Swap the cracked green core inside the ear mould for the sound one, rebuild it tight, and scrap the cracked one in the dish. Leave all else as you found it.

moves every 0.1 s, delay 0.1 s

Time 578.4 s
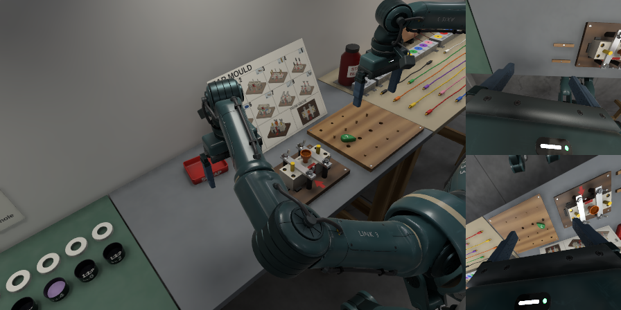C543 R584630435500600499411500455110e658588435 L488640381500600499590500545110e511600311

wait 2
L499500498500499500500
L499501496
L498501494501498499500
L497501492501496499500e501503492
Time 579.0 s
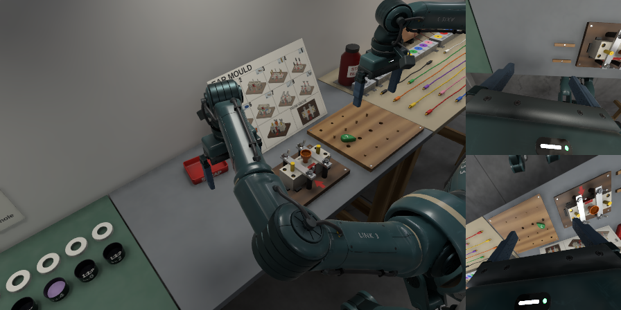C543 R584630435500600499411500455110e658588435 L488640379501600500589500546110e511601310

L496502489501495499500e502503489
L497504488501495498500e501505487
L497505486502494498500e500508486
L497506485502494497500e500510485
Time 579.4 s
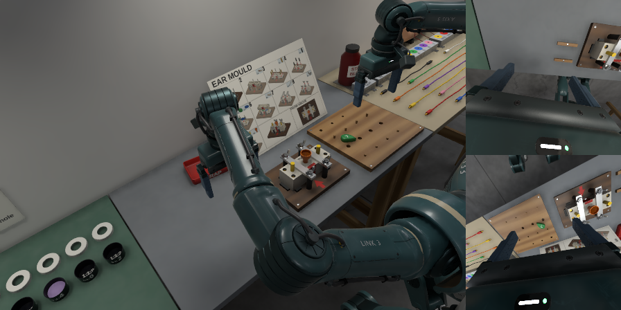C543 R584630435500600499411500455110e658588435 L487641374503600502585496553110e512603305

L497507485502494497500e500512485
L498510486502493496500e500513485
L500512487503493496500e499516485
L502513488503493495500e499519485
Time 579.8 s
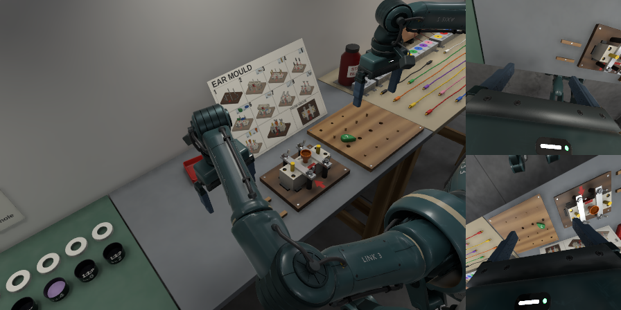C543 R584630435500600499411500455110e658588435 L486646368508599507579490561110e512609298

L503514490503494494500e498520487
L505516493503495494500
L507517496503496494500
L510518500502497493500e496524495
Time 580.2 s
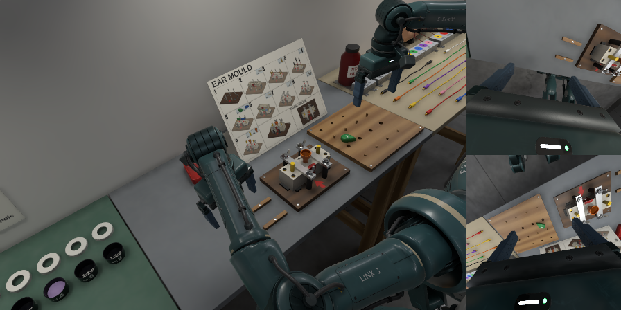C543 R584630435500600499411500455110e658588435 L488652365516598513573480566110e511618293

L512517504502498493500e495525498
L515517508502499493500e494526501
L517515511502500493500e494524503
L519514515502501494500e492523508
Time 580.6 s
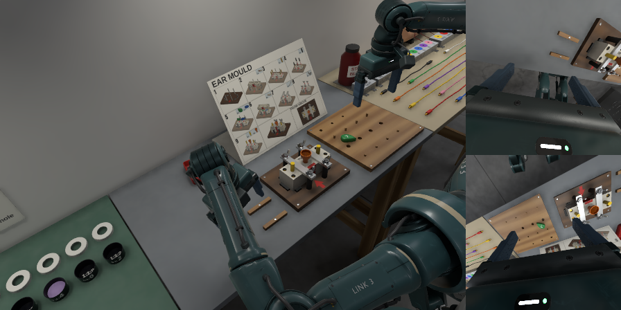C543 R584630435500600499411500455110e658588435 L495659368526595516569470566110e508629293

L520512518501503495500e492521512
L522509520501504496500e492518516
L523506520500504497500e492516517
Re500500500 L525503521500505498500e492512520
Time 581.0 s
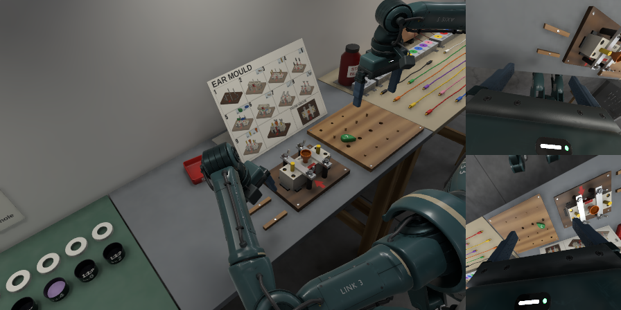C543 R584630435500600499411500455110e658588435 L504664377532593516570466562110e505637299

L525501521500506500500e491508521
Re501501500 L527498523500507501500e492504525
L526496521499507502500e492500525
Re500498500 L523495517499507503500e494496523
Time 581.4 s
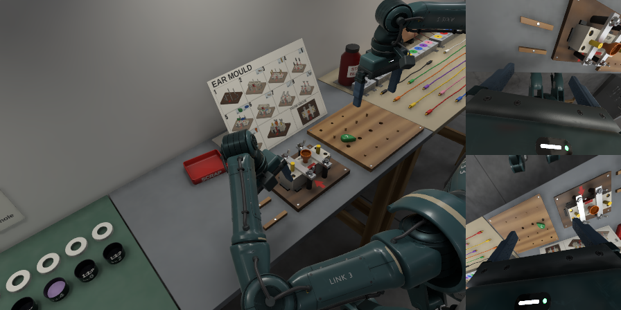C543 R584630435500600499411500455110e658588435 L514663386532594512576467556110e501639309

Re500499499 L522495515498506504500e495493522
L521494513498505506500e497491522
L518493511498505506500e498489519
L516493509498505507500e498487517
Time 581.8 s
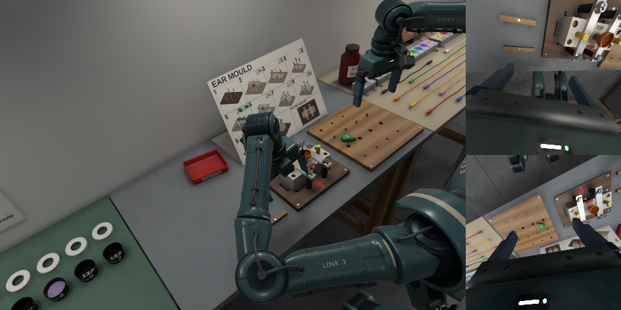C543 R584630435500600499411500455110e658587435 L523660392525597506583476550110e499635319

L514493508499504507500e499487515
L513494506499503507500e500486513
L511494504498503507500e501484512
L508494503498502507500e502483511
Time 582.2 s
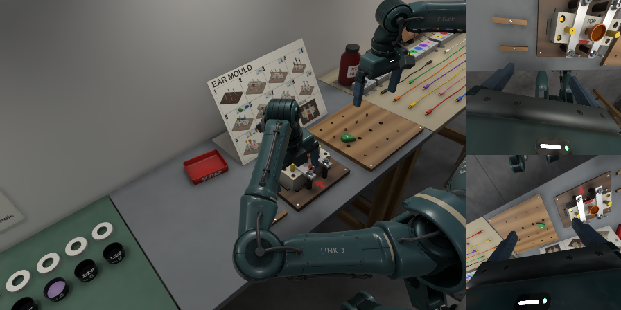C543 R584630435500600499411500455110e658588435 L528658394514599503588486546110e499629325

L507494503499502507500e502485509
L505495502499501506500e502487508
L504496501499501505500e502489506
L503497500499500505500e502490504
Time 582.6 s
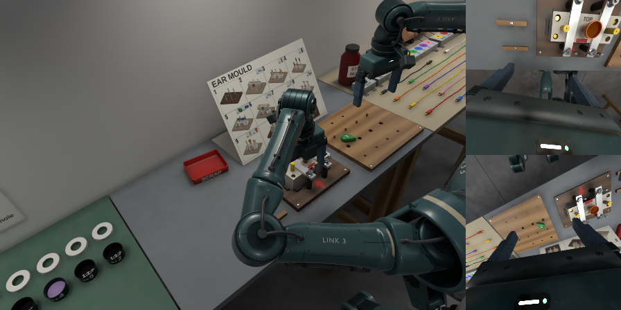C543 R584630435500600499411500455110e658587435 L531655395505600501589495545110e500623328

L502497500499500504500
L501498500500500503500
L501499500
L501499500
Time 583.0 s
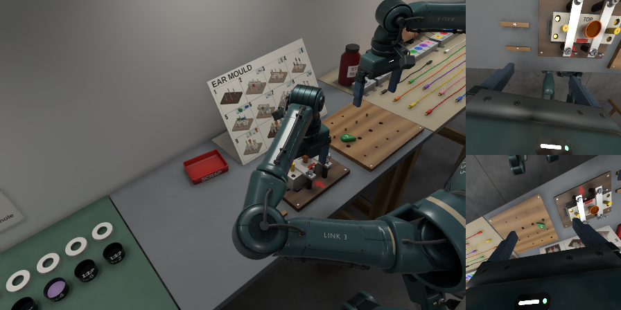C543 R584630435500600499411500455110e658588435 L531655395500600500589500545110e501621329

hold
hold
hold
B506502507
B519507522
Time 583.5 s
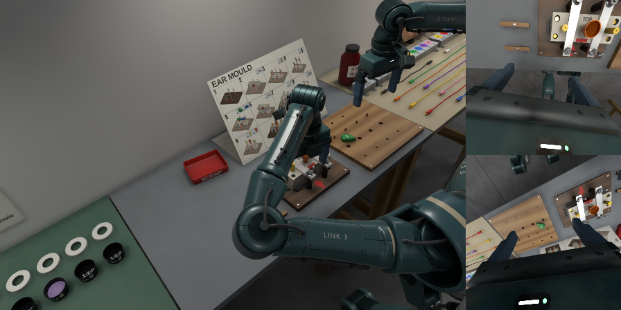C543 R584630435500600499411500455110e657588436 L531654395500600501589500545110e500621329

B533513539
B543517551
B545518553
B538516545
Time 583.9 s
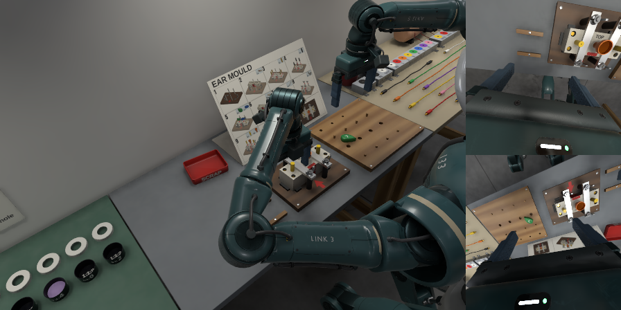C543 R562630438500600499417500445110e631588450 L514654393500600501583500555110e490621323

B525510530
hold
hold
hold
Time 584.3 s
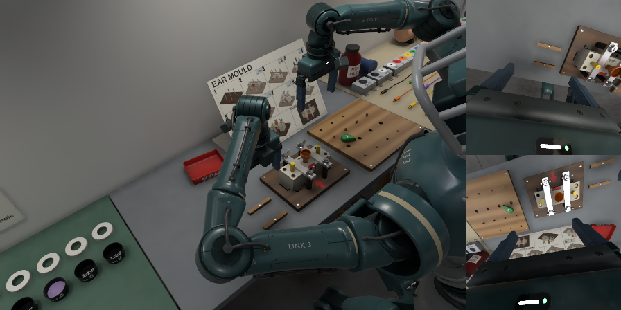C543 R547630439501600499421500439110e620588454 L503655390500600501579499561110e486621320

hold
hold
hold
L500500500
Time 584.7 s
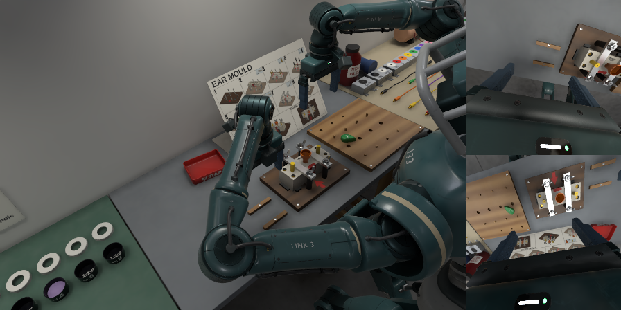C543 R548630439500600499421500439110e621588454 L504654390500600501579500561110e486621320

hold
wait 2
R510505504500505500460 L500500500500500500460
R521510509500510500460 L501500501500500500460
R531514513500515500460 L509500506500500500460
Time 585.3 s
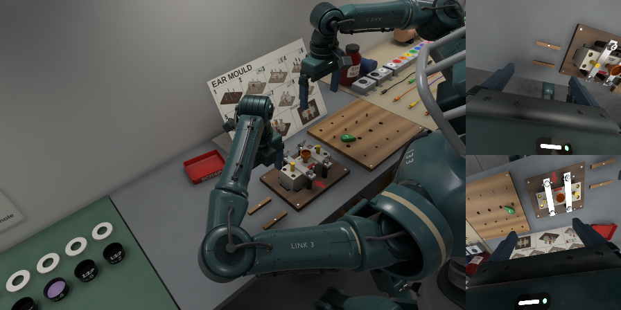C543 R551631440500600499418500443103e625588456 L504654390500600501579500561101e486621320

R536516515500518500468 L518500513500500500461
R540518516500520500500e542500513 L528500521
R540518516500519500500e542501510 L536499527
R540518516500519500500e541504509 L541499530
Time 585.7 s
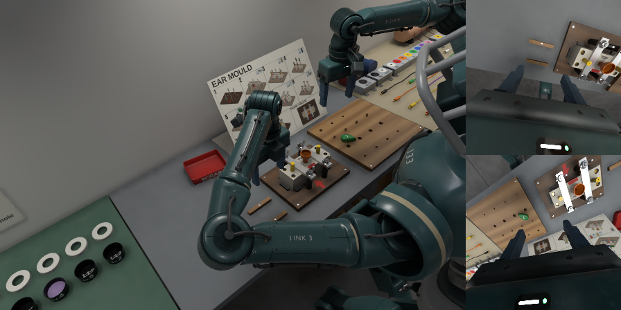C543 R566638447500600499406500466067e642588462 L512654397500600501579500561065e486617331

R539518516500520500500e541507508 L542500531
R539517516500520500500e540508506 L541500531
R539517516500519500500e540510505 L541500531500500499500
R540518516500519499500e540512503 L541500531
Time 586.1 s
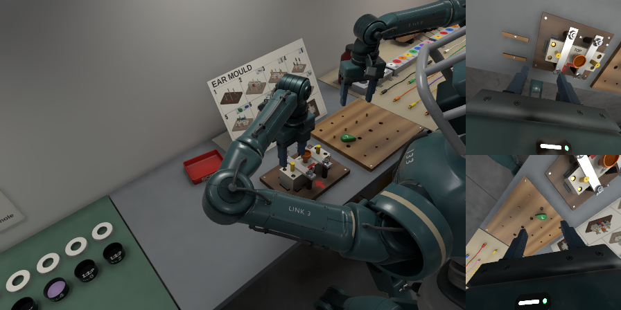C543 R581645453499600500400499491066e656591465 L528654409499600500579500561058e489612345

R539518516500519499500e539514501 L539500529
R532515513500517500500 L532500524500501500500
R524511509500514500500 L522499516
R515507506500515499500 L511500508
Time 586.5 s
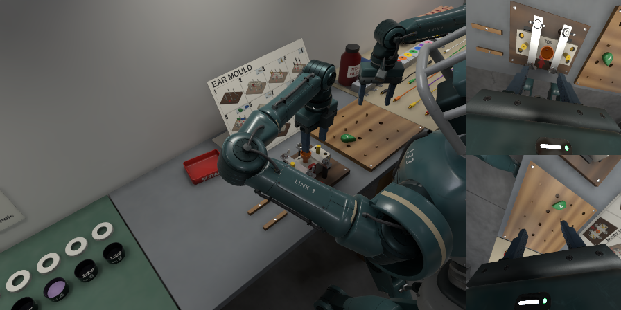C543 R598653460499600500402499521066e674598466 L545654422499600500580501561058e497607365

R506502503500517499500 L503500503
R501500501500511500500
hold
hold
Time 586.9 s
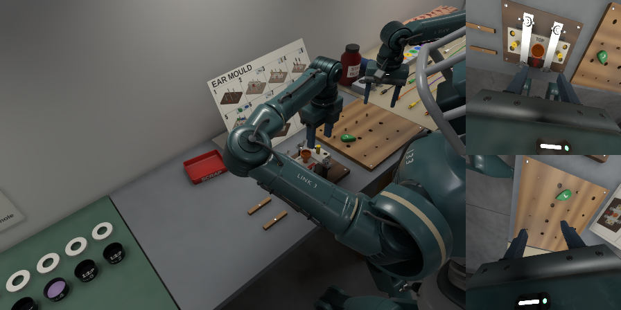C543 R601654461500600500408500539066e676598466 L547654423500600500580500561058e497607366

R500500500500500500500
R500500500500502500500 L500501500500500500460
R501501500500508500500 L501504501500500500460
R502501500501515500500e502495496 L502508501500500500460
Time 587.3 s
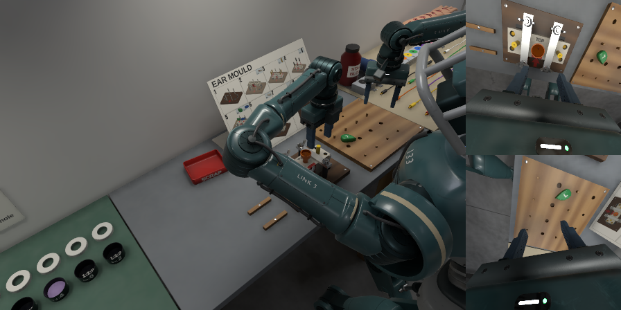C543 R601654461500600500409500541066e676598465 L547655423500600500580500561050e497607366

R503501501501519500500 L503510502500500500460
R503501501500520500500 L503511502500500500464
R503502501499519500500e503505502 L503511503
R503501501500519500500 L503511503
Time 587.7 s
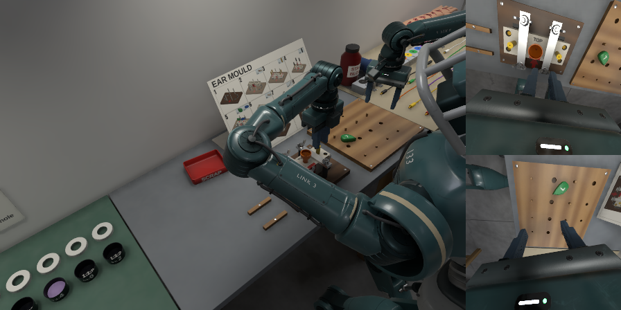C543 R602655462500600500423500564066e677598465 L548659424500600500580500561014e497609368

R503501501500519500500 L503511502
R503501501500520500500 L503511502
R503502502500520500500 L503512502
R503501502500519500500e503505502 L502514502e500503503
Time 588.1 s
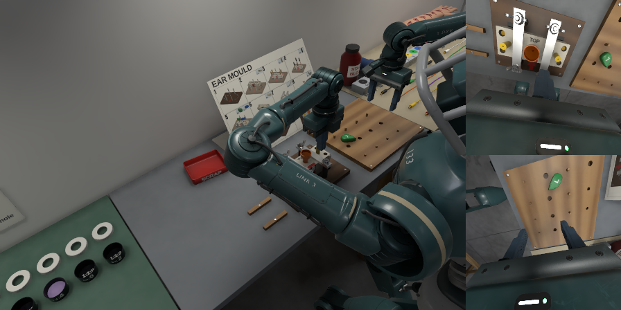C543 R603655462500600500445500584066e678598464 L549664425500600500580500560000e498611370

R503501501500519500500e503509504 L501515501e499504503
R503501501500519500500 L500515499e498505501
R502501501500519500500 L496510490
R502501501500519500500 L493503482
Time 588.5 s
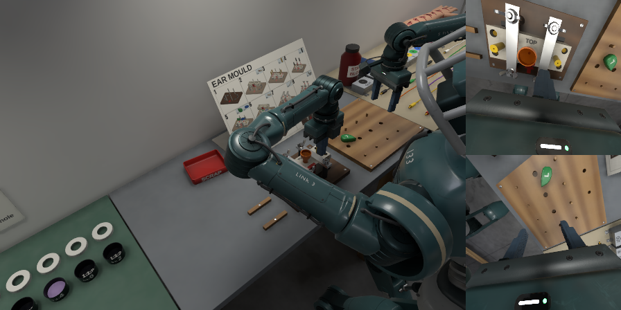C543 R604656463500600500471500596066e680600465 L549670425500600500580500560000e496613370

R502501500500517500500 L500500479
R502501501500513500500 L510499481
R502501500500507500500e502505502 L520500486
L526500493
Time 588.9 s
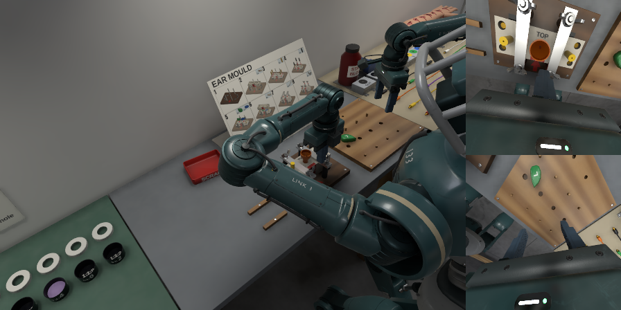C543 R605656463500600500493500600066e680600465 L550670418500600501579500561000e495612367

L521499509
R500500501 L516500519499501498500
L507500523
L491500522
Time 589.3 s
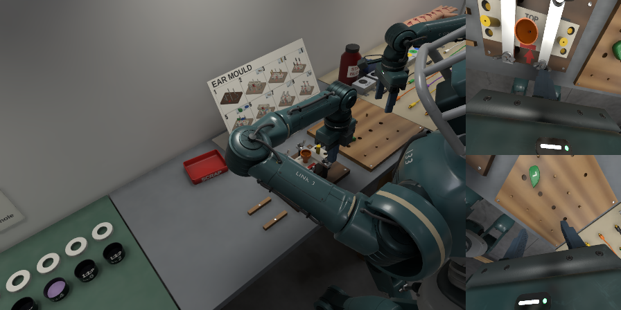C543 R605656463500600500494500600066e680601465 L558670422500600500580500560000e500612374

L480500514e496502495
L477500501e491500486
L480499489
L484500482
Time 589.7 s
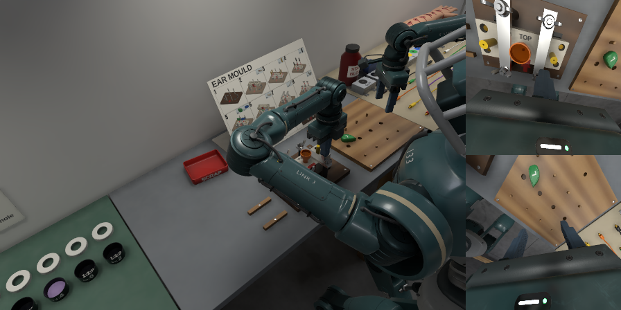C543 R606656463500600500494500600066e680601465 L551670425501600500580499560000e496613370

L497500477
L510499479
L520499488499500501500
L523500498
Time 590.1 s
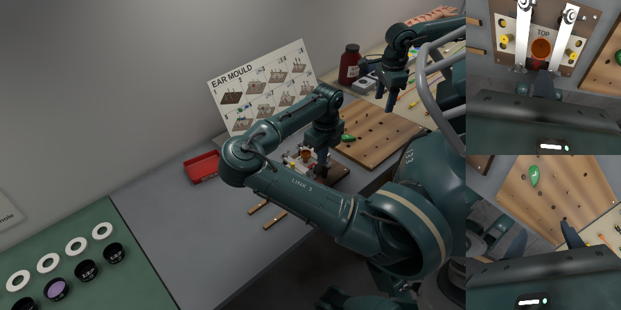C543 R605656463500600500494500600066e680601465 L551670417500600501580499560000e495612367

L520500511
L516500518
L507500523
L492500521
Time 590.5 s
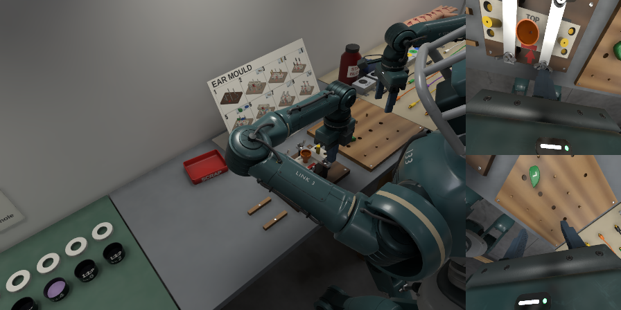C543 R605656463500600500494500600066e680601465 L557670422499600500580501560000e500612374

L480500514
L476501502e490502485
L480500489e488500480
L485500481e488500479
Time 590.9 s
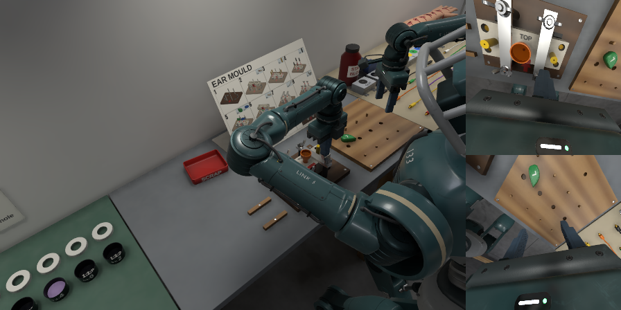C543 R606656463500600500494500600066e680601465 L550670425500600500580500560000e497613370

L497500478e493498485
L510500480
L520500488
L524500498
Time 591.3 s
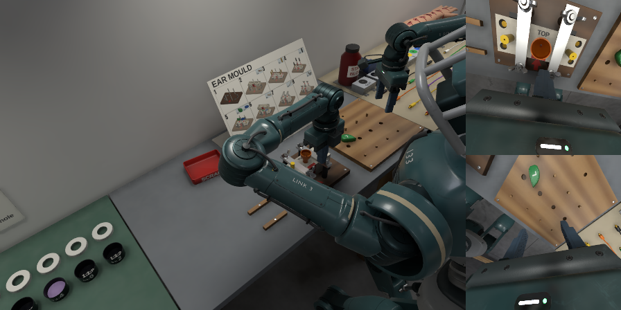C543 R605656463500600500494500600066e680601465 L551670417500600500580500561000e495612367

L520500510
L516500518
L508499523
L491500521
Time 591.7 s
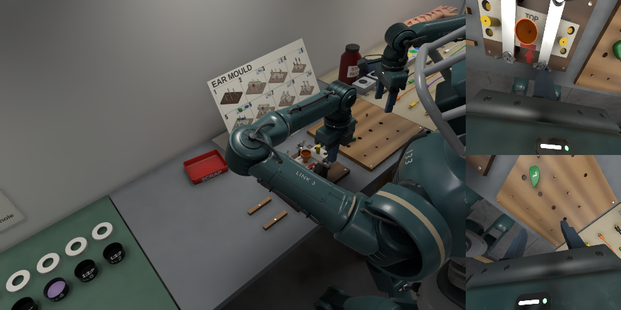C543 R605656463500600500494500600066e680601465 L558670422499600500580501560000e500611374

L479500512
L476500501
L480500489
L485500482
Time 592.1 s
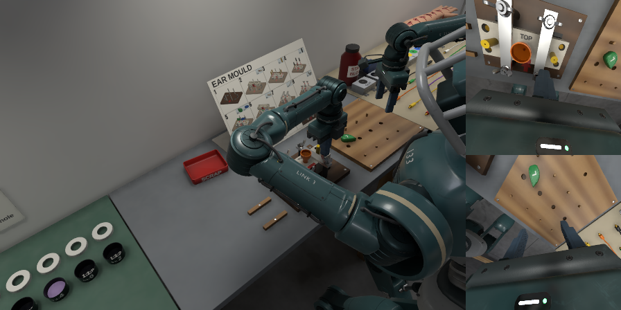C543 R606656463500600500494500600066e680601465 L550670425500600500580500560000e496613370

L498501478e493496484
L510500479
L515499486
L513499494
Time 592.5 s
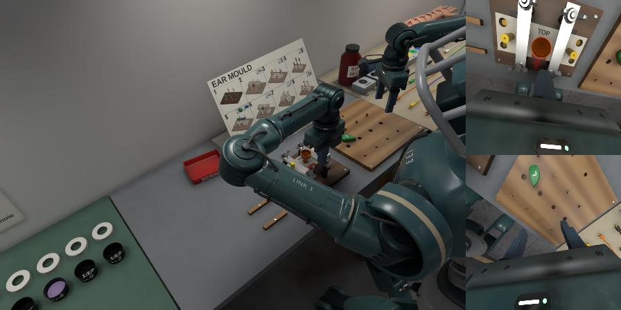C543 R605656463500600500494500600066e680601465 L551670417500600500580500560000e495612366

L506495498
L501490501500499500514
L499492510500494500500
L499498519500489500500
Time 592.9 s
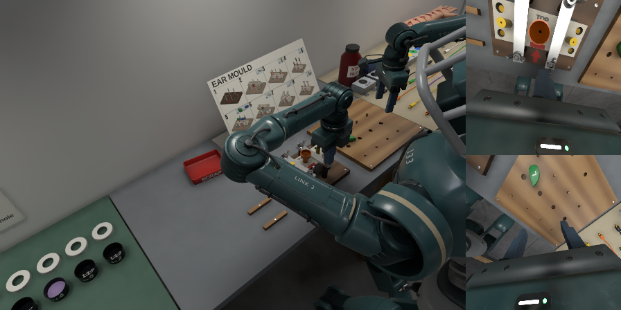C543 R605656463500600500494500600066e680601465 L553667416500600500579500562002e496610367

L500506515499486500500
L500510506500486500500
L500508501500491500500
hold
